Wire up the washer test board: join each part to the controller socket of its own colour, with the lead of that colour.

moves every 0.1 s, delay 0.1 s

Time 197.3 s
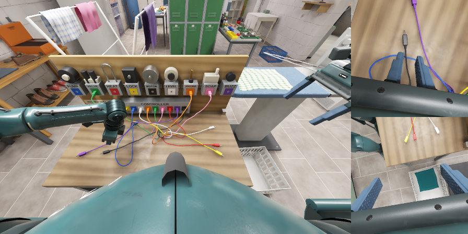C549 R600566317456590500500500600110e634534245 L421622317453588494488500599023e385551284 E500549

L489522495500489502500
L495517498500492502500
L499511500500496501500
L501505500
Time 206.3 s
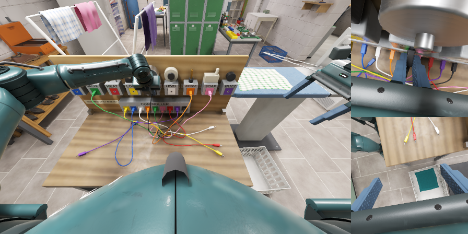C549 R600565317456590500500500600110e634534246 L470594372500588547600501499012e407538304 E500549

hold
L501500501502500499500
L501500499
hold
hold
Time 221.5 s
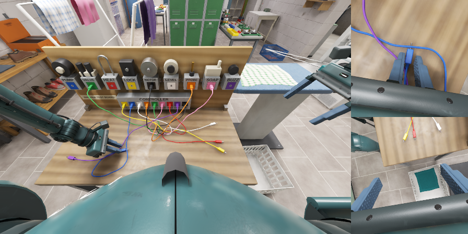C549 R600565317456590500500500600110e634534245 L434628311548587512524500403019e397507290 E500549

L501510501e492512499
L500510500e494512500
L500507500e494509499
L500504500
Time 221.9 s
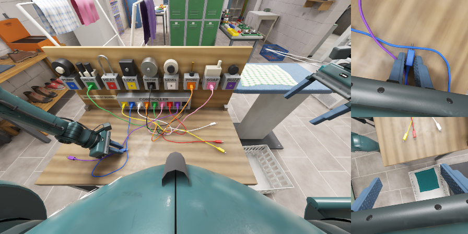C549 R600565317456590500500500600110e634534245 L435632311548587512525499403019e394511290 E500549

hold
L500501500
L500501500500500500482
hold
hold
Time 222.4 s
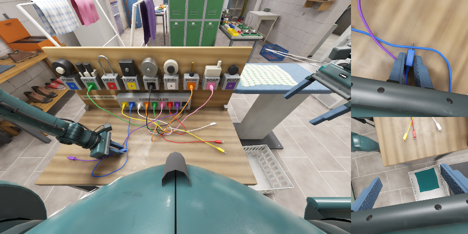C549 R600565317456590500500500600110e634534245 L435633311548587512525500403015e393512290 E500549

hold
hold
hold
L498500500
L495499499
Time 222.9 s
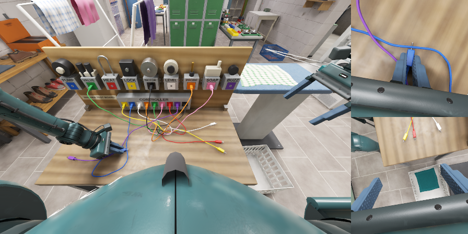C549 R600565317456590500500500600110e634534245 L435633311548587512525500403012e393513290 E500549

L492497498e495498494
L490494497e493495491
L489488497500499500500e495488490
L491481498500497500500e497483488
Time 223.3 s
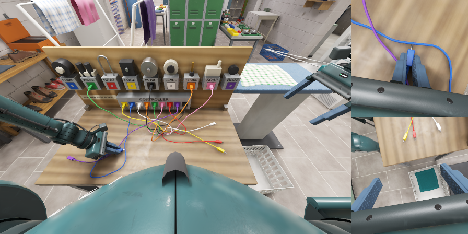C549 R600565317456590500500500600110e634534245 L431631310548587512525500403012e392511287 E500549

L492475501499495501500e499476485
L490471505499493501500e501473483
L485470511500490501500e502474482
L481473516500487500500e500478482
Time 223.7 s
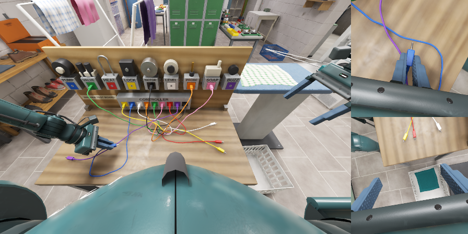C549 R600565317456590500500500600110e634534245 L426619312546587516534500406012e391501281 E500549

L476476520500485500500e498484483
L471478523500484500500e498487484
L469478524500482500500e499489486
L470478525500482500500e500490489
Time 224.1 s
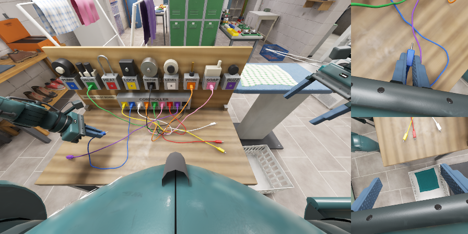C549 R600565317456590500500500600110e634534245 L415609321541587526554500416012e390493273 E500549

L470478525500482500500e501491491
L469479525500482500500e500493491
L469479525501482500500e499495491
L470478525501482500500e499496493
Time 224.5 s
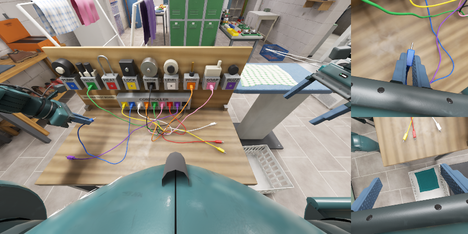C549 R600565317456590500500500600110e634534245 L401599332532587537575500434012e391489269 E500549

L470478525500482500500e500497495
L469479525500482499500e501498498
L469480525500482499500e502499502
L469482525500482500500e503500505
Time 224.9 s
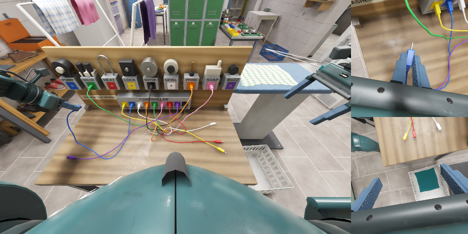C549 R600565317456590500500500600110e634534245 L388590343522587544590499457012e391488267 E500549

L469485526500482500500e503503509
L470489527500483500500e503506513
L474495527500484501500e503509516
L480500526500485501500e503512518
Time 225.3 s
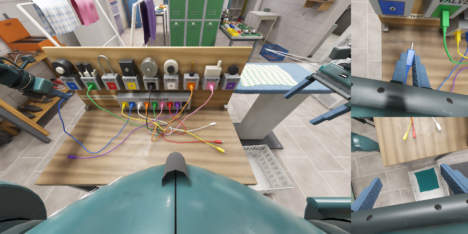C549 R600565317456590500500500600110e634534245 L374584354510587548598499482012e392490271 E500549

L488503523499488500500e505512519
L494504519498491500500e507510518
L498504513498494500500
L500503508499497500500
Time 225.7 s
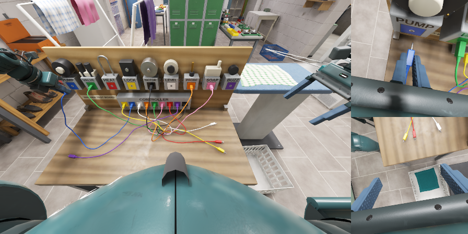C549 R600565317456590500500500600110e634534245 L370585363501588547600500498012e394494279 E500549

hold
L500500501
hold
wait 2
L498499501502500500500
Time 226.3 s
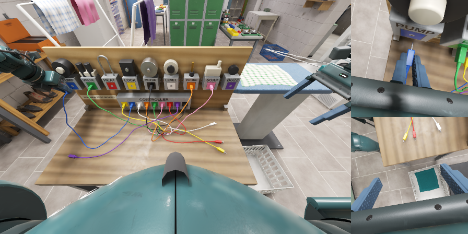C549 R600565317456590500500500600110e634534245 L370586365500588547600500500012e395496281 E500549

L497497503504500501500
L497498505504500501500
L499499506502500500500
L500500506
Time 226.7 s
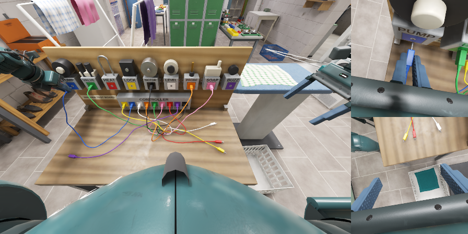C549 R600565317456590500500500600110e634534245 L368585366499586551600501500012e394496280 E500549

L500500505
L500500505
L500500506
L501500507
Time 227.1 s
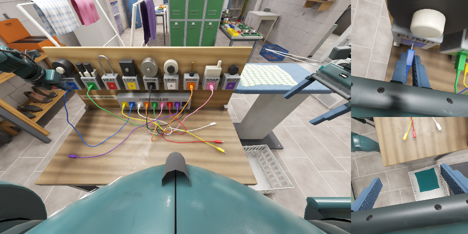C549 R600565317456590500500500600110e634534245 L368585369500586551600500500012e394497282 E500549

L501500508
L501501509
L501500508
L501501510
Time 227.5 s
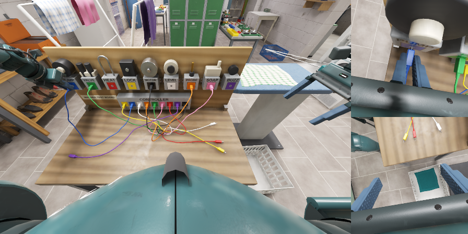C549 R600565317456590500500500600110e634534246 L368585370500587550600500500012e395499284 E500549

L501501512
L501501513e498508504
L501501513e497508503
L501501515e499508504
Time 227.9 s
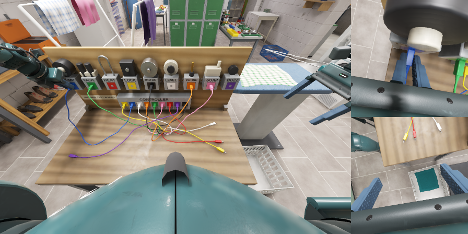C549 R600565317456590500500500600110e634534246 L368585372500587549600500500012e395500285 E500549

L501501517502500500500
L500502503501500500500
hold
hold
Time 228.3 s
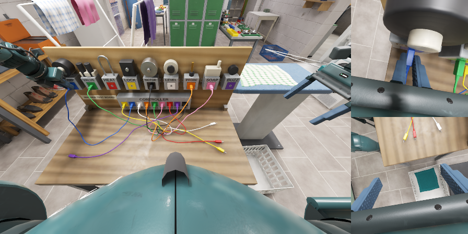C549 R600565317456590500500500600110e634534245 L368585371500588548600500500012e395500284 E500549

hold
hold
hold
L502500502503500500500
L502500500
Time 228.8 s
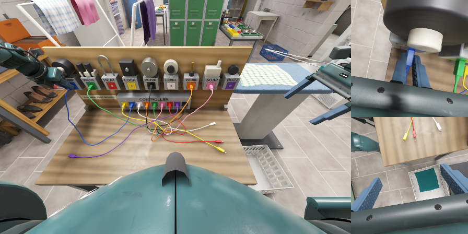C549 R600565317456590500500500600110e634534246 L368585371500587549600500500012e395500284 E500549

hold
hold
R499500501500502500460 L501500500500500500511
R497501502500505500460
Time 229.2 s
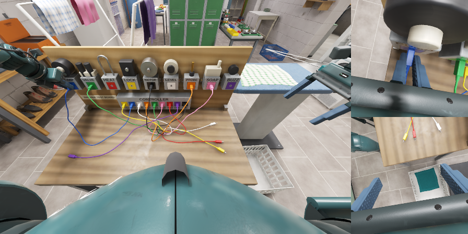C549 R600565317456590500501500600110e634534245 L368585371499586550600501500012e394499283 E500549

R495502503500508500460
R493503504500512500460
R490503505500515500460 L499498497500501500500
R489504505500517500460 L500495494499502500500
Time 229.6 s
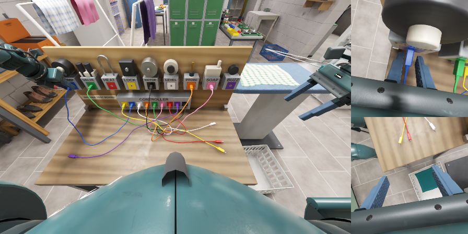C549 R597566319457590506515501599076e634534244 L369585371499586550600500500023e394499283 E500549

R488504506500518500460 L501490489499502500500
R488504506500518500460 L501486484498504500500
R489504506501517499500 L503485481498507500500
R489504506501518499500 L505486480498510500500
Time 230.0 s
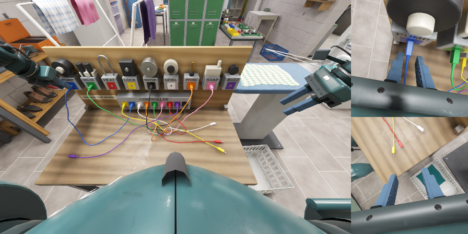C549 R592568321460590518541501591040e634534242 L369580365502588548600501495023e393495279 E500549

R488504506500518500500 L508488480498513500500
R488504506500518500500 L510490480499515500500
R489504507500518500500 L512491482499516500500
R489503506500518500500 L512492482499517500540
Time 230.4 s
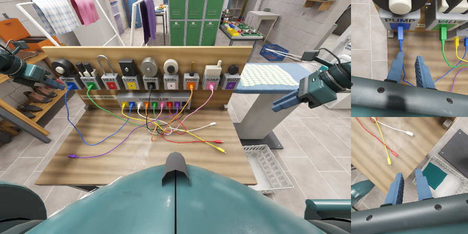C549 R587569324466590528564500576023e634535241 L373575357512588545597500475023e390491270 E500549

R489504506500518500500 L513492482499518500540
R488504506500518500500 L512491482499518500540
R489504506500518500500 L512492482500517500540
R489504507500518499500 L512492482500517500540
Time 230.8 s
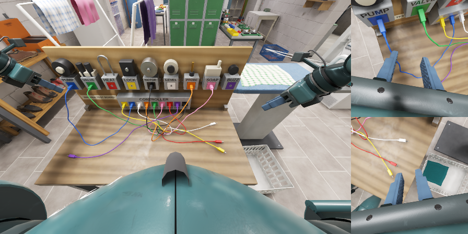C549 R582571327475590536583501556023e634535243 L378571349523589540587500450048e386490262 E500549

R489504506500518499500 L512492481499517500540
R489503506500518500500 L512491482499517501540
R489503506500518500500e496496516 L512492482499517501540
R489504506500518500500e495495519 L512492482499517500500
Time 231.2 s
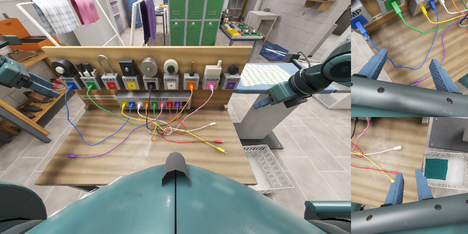C549 R577573330486590541595500532023e633535250 L384567341532589532571500429084e383490256 E500549

R489504507501518500500 L512492482500517500500
R489504506501518500500 L512492481500518500500
R489504506500518500500 L512491481499517500500
R489503506500518500500 L513492482499517500500
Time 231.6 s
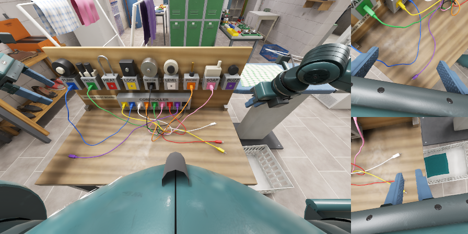C549 R572575332497590544600501505023e630533259 L389564333539589522549500413110e382490251 E500549

R489503507500518499500 L512492482500517501500
R489503506500518499500 L512492482500517501500
R488504506500518500500 L512491482499517500500
R489504506500518500500 L512492482499517500500
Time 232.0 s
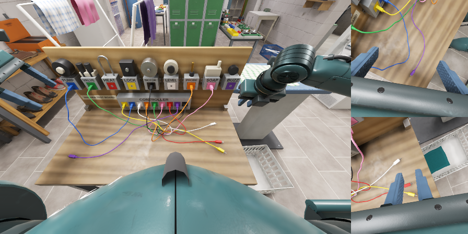C549 R567576335510590543598500478023e625533270 L394560325542590511525500403110e381490247 E500549

R489504506500518500500e483495525 L511493484500516500500
R489504506501518500500 L509494486500513500500
R489503507501518500500 L507496490499509500500
R489504506500517500500 L504497494500506500500
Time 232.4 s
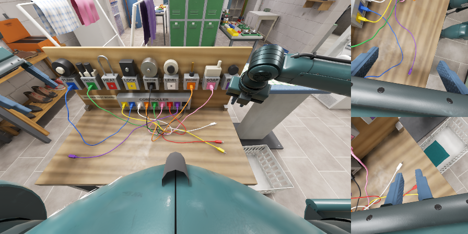C549 R562578338521590539588501452023e618532282 L399557318544590501504500400110e381489244 E500549

R488503506500517499500 L502498497500503500500
R488503506500518499500
R489504506500518500500
R489504506501518500500
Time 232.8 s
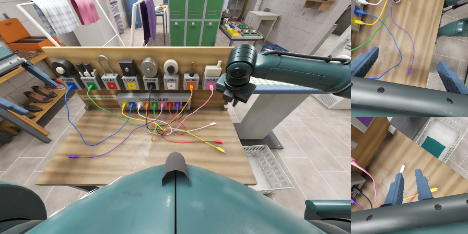C549 R557580341531590531572500430023e609532291 L400556317544590500500500400110e381489244 E500549

R489505506501517500500e478494516
R490509507501516500500e479490514
R492517508501513499500
R495526508500510499500
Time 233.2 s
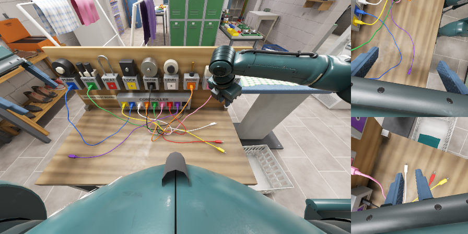C549 R552583344538590523552501414023e600530298 L400556317544590500500500400110e381489244 E500549

R497537509501507499500
R498544510502505498500
R499548509501504498500e485523507
R500548509501503498500e485522506
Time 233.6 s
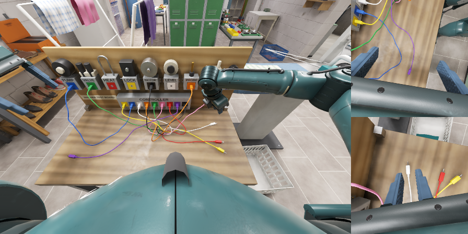C549 R551600348543588520542500409023e594538302 L400556317544590500500500400110e381489244 E500549

R500544509501502498500e487521504
R500538507501502498500e488518503
R500526505501502499500
R500516503 L500500500
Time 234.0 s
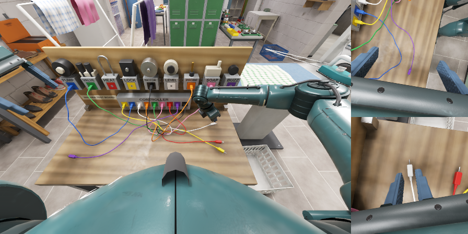C549 R551619351546587519538499408023e587547304 L400556317544590500500500400110e381489244 E500549

R500508502
hold
hold
hold
hold
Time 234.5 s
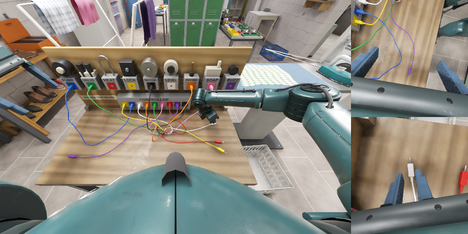C549 R551622352546587519538500407023e586550305 L400556317544590500500500400110e381489244 E500549

hold
R500499500
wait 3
R501504501500501500500
R503509501500502500500
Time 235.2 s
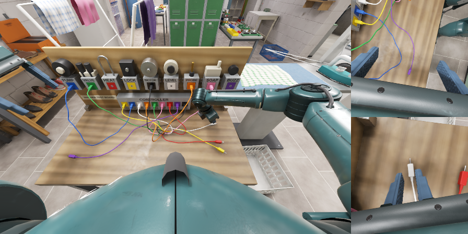C549 R551621352546587519538500407023e586549305 L400557317544590500500500400110e381489244 E500549

R506515501500503500500
R507519501500503500500
R506518502500502500500
R505515502500501500500
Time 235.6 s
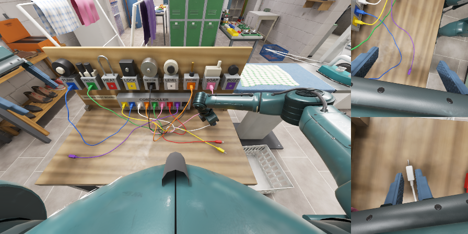C549 R553628353547587517534500406023e585553304 L400556317544590500500500400110e381489244 E500549

R504511501
R502508500
hold
hold
